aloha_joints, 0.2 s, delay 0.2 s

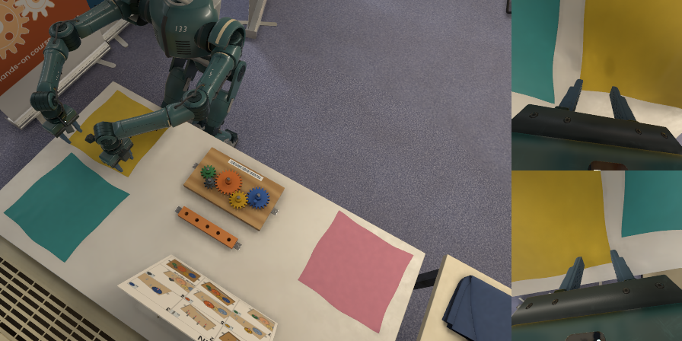R joints 91 17 -89 52 -90 92 -54, 607 -138 840, 0 1 -100, 100 -1 0, 49. L joints 93 14 -94 54 -85 89 -50, 597 105 839, -1 -1 -100, -100 -1 1, 51. Torso joints 260. Base. Camera 857 749 1955, -40 -17 -90, -50 86 6
[1.624, 0.244, -1.636, 0.945, -1.487, 1.556, -0.864, 0.46, 1.584, 0.290, -1.549, 0.916, -1.569, 1.597, -0.938, 0.45, 0.260, 0.000, 0.000, 0.000]

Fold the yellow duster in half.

[1.619, 0.246, -1.638, 0.950, -1.491, 1.548, -0.861, 0.46, 1.578, 0.300, -1.551, 0.934, -1.571, 1.590, -0.930, 0.45, 0.260, 0.000, 0.000, 0.000]
